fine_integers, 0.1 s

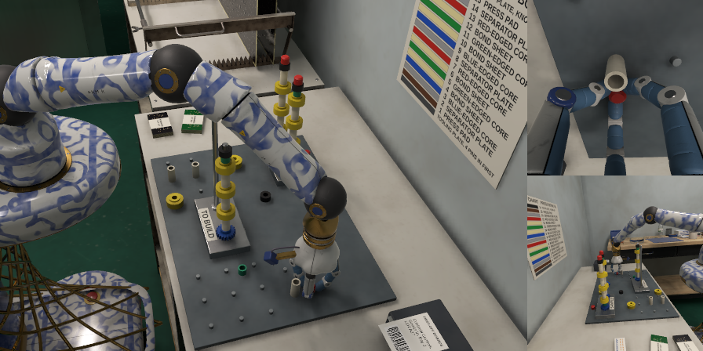R 585 -293 25, 0 -1 -100, 48 88 -1, 14, tips 0 -12 146, 14 8 146, -14 9 146. Base. Camera 313 -898 913, 19 72 -67, 97 -22 4
58508,-29278,2451,7777,30426,-120,1394,0,-1181,14610,1417,815,14578,-1438,859,14622,0,0,0

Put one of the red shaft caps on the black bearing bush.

58519,-29281,3223,7777,30426,-122,17,0,-169,14106,169,116,13908,-96,79,13875,-4,-5,-2
